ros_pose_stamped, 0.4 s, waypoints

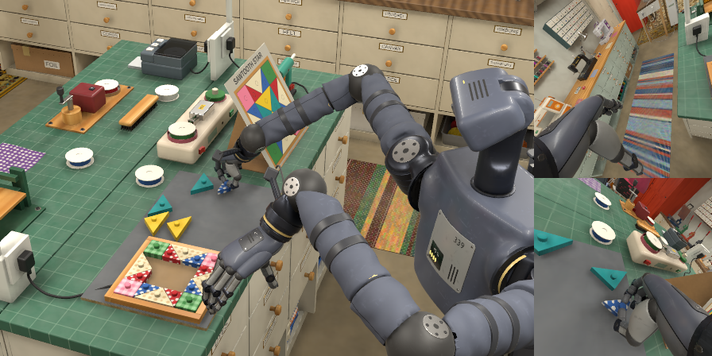R 332 -722 885, 0 0 -100, 28 -96 0, 2, tips 18 34 106, 18 58 108, 7 43 70, -10 41 63, -21 40 56. L 537 -7 1171, 0 0 -100, -100 0 0, 96, tips 15 12 123, 21 -106 124, 4 -106 125, -13 -107 122, -28 -104 102. Camera 851 926 2064, -30 -78 -56, -94 35 1
right_pose: {position: {x: 0.3323, y: -0.7219, z: 0.8847}, orientation: {x: -0.990, y: -0.142, z: -0.002, w: 0.001}}
right_gripper: {position: 0.0018}
right_thumb: {thumb_x: 0.0178, thumb_y: 0.0336, thumb_z: 0.1057}
right_index: {index_x: 0.0185, index_y: 0.0575, index_z: 0.1075}
right_middle: {middle_x: 0.0067, middle_y: 0.0432, middle_z: 0.0704}
right_ring: {ring_x: -0.0101, ring_y: 0.0406, ring_z: 0.0629}
right_little: {little_x: -0.0210, little_y: 0.0399, little_z: 0.0563}
left_pose: {position: {x: 0.5366, y: -0.0073, z: 1.1708}, orientation: {x: 0.707, y: -0.707, z: 0.000, w: 0.000}}
left_gripper: {position: 0.0960}
left_thumb: {thumb_x: 0.0151, thumb_y: 0.0120, thumb_z: 0.1231}
left_index: {index_x: 0.0211, index_y: -0.1057, index_z: 0.1242}
left_middle: {middle_x: 0.0040, middle_y: -0.1062, middle_z: 0.1253}
left_ring: {ring_x: -0.0125, ring_y: -0.1069, ring_z: 0.1216}
left_little: {little_x: -0.0281, little_y: -0.1044, little_z: 0.1022}

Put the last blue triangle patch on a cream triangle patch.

right_pose: {position: {x: 0.3623, y: -0.6940, z: 0.9232}, orientation: {x: -0.983, y: -0.186, z: 0.002, w: 0.000}}
right_gripper: {position: 0.0000}
right_thumb: {thumb_x: 0.0186, thumb_y: 0.0419, thumb_z: 0.1017}
right_index: {index_x: 0.0205, index_y: 0.0482, index_z: 0.1033}
right_middle: {middle_x: 0.0067, middle_y: 0.0433, middle_z: 0.0663}
right_ring: {ring_x: -0.0100, ring_y: 0.0406, ring_z: 0.0589}
right_little: {little_x: -0.0210, little_y: 0.0399, little_z: 0.0543}
left_pose: {position: {x: 0.5365, y: -0.0070, z: 1.1710}, orientation: {x: 0.707, y: -0.707, z: 0.000, w: 0.000}}
